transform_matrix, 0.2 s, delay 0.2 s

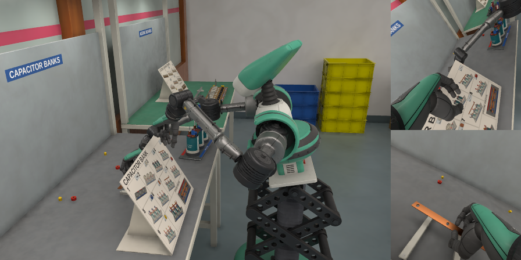R 677 132 43, 0 25 -97, 100 1 0, 5, tips 18 32 107, 18 59 108, 6 45 62, -10 42 56, -22 42 51. L 449 277 282, 0 -1 -100, -76 65 0, 20, tips 15 -29 124, 24 -65 125, 6 -64 125, -10 -40 66, -21 -39 59. Base. Camera 119 1428 784, 18 -92 -36, -98 -19 -3
right matrix: -0.011 1.000 0.001 0.677 0.967 0.010 0.254 0.132 0.254 0.004 -0.967 0.043; gripper: 0.005; thumb: 0.018 0.032 0.107; index: 0.018 0.059 0.108; middle: 0.006 0.045 0.062; ring: -0.010 0.042 0.056; little: -0.022 0.042 0.051
left matrix: -0.647 -0.762 -0.001 0.449 -0.762 0.647 -0.005 0.277 0.005 -0.003 -1.000 0.282; gripper: 0.020; thumb: 0.015 -0.029 0.124; index: 0.024 -0.065 0.125; middle: 0.006 -0.064 0.125; ring: -0.010 -0.040 0.066; little: -0.021 -0.039 0.059
base: 0.000 0.000 0.000

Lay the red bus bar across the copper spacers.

right matrix: -0.011 1.000 0.001 0.661 0.967 0.010 0.253 0.099 0.253 0.003 -0.967 0.126; gripper: 0.000; thumb: 0.018 0.039 0.103; index: 0.020 0.051 0.104; middle: 0.006 0.045 0.063; little: -0.021 0.041 0.052
left matrix: -0.647 -0.762 0.000 0.448 -0.762 0.647 -0.005 0.277 0.004 -0.003 -1.000 0.282
